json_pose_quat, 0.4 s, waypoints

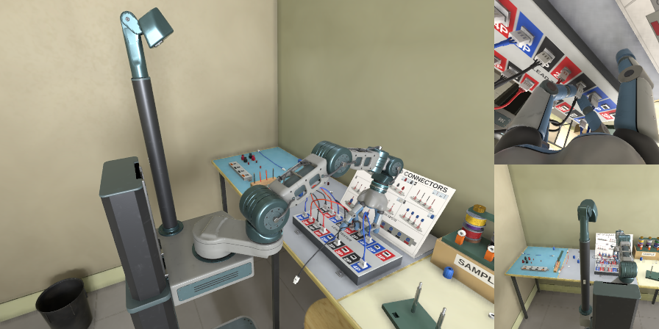R 601 -90 75, -40 -3 -92, 2 -100 3, 8, tips 0 -13 157, 97 0 156, 0 14 157, -97 0 156. Base. Camera -102 -696 731, 35 85 -40, 91 -40 -5
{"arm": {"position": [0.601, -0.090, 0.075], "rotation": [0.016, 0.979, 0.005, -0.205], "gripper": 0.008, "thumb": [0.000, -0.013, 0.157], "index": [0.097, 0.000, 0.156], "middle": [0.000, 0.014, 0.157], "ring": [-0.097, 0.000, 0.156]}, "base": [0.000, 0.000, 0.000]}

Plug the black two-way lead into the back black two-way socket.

{"arm": {"position": [0.606, -0.090, 0.072], "rotation": [0.011, 0.979, 0.006, -0.205], "gripper": 0.000, "thumb": [0.000, -0.007, 0.154], "middle": [0.000, 0.004, 0.153]}}
